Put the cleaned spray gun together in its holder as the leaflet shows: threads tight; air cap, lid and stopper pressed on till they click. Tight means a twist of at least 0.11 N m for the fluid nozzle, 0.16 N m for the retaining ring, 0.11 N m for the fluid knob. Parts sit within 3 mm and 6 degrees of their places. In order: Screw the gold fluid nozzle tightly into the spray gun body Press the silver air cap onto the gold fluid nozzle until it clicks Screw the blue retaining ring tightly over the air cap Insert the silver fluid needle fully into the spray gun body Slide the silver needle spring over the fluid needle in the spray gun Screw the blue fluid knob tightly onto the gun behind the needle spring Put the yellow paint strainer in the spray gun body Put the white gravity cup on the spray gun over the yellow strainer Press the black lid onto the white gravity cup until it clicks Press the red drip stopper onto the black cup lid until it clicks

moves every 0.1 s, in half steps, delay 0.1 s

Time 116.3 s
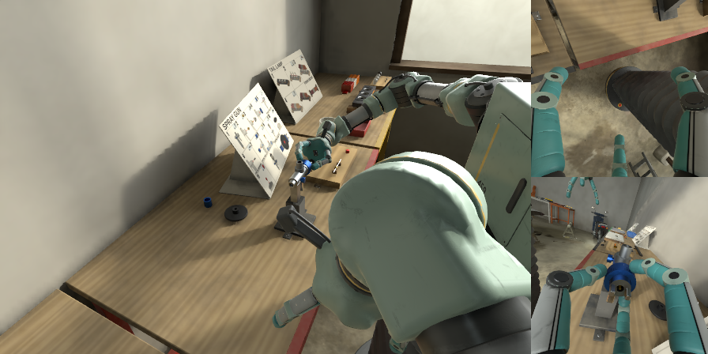C535 R527620435455499411413524543042t500472646i528508646m479521646e615585489 L525588307498592539520463590142t500582647i571459647m429459647e550554221

R524498543t500496501i502507501m493498501
R527496550t500497501m494497501
R523496541
Rt500499500i500502500m498499500
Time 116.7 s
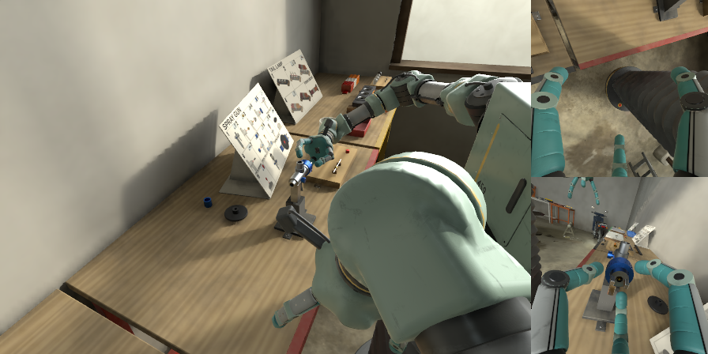C535 R530620440455499411413525544052t500466647i530515646m472519647e617584489 L525588307498592539520463590142t500582647i571459647m429459647e550554221

hold
hold
hold
R507490508515500518500t500504500i497498500m504497500
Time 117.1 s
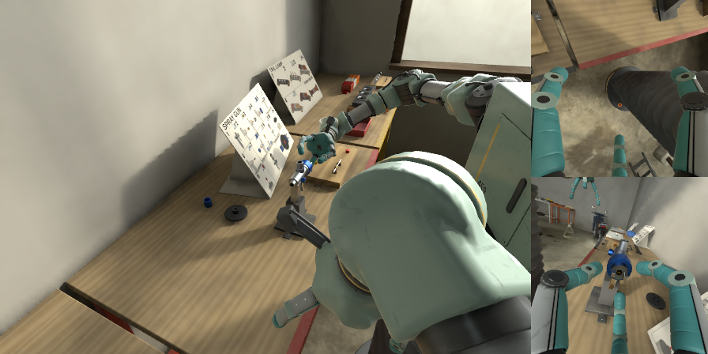C535 R531620443455499411413524543054t500465647i530517646m470518647e618584490 L525588307498592539520463591142t500582647i571459647m429459647e550554221

R512480520531498538500t500512500i490494500m510493500
R511462534555496565500t500512500i490494500m510493500
R505446540572492584500t500512500i490494500m511494500
R491436541585486598500t500503500i495497500m505497500
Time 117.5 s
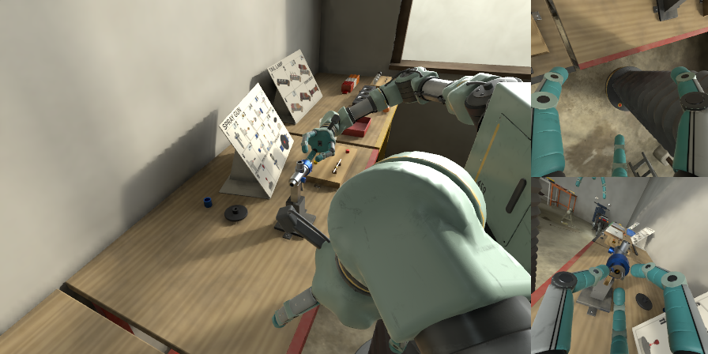C535 R532617447455505411410500545032t500477647i522512647m479512647e620582490 L525588307498592539520463591142t500582647i571459647m429459647e550554221

R478430536590482606500t500507497i491495496m510495496
R466428531590476608500t500504500i497499500m503498500
R459426528590470608500i497499501m503499501e476472502
R457426528591464607500
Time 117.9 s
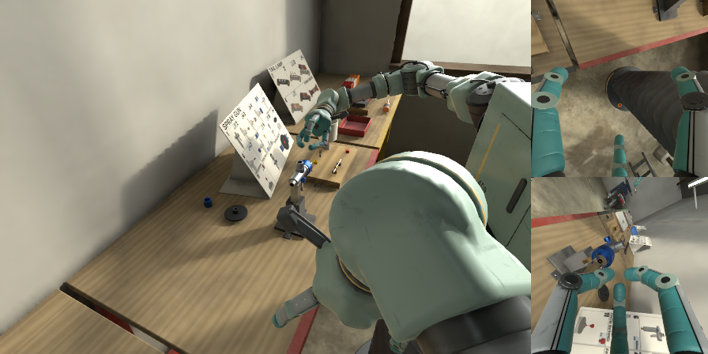C535 R529608452457521412425438522017t500484646i515508645m486508646e622577491 L525588307498592539520463591142t500582647i571459647m429459647e550554221

R459426532591458604500t500508496i490494495m511494494
R472430542589452603500t500501500i499499500m500499500
R487436552588446600500m498501501
R504448562586440599500
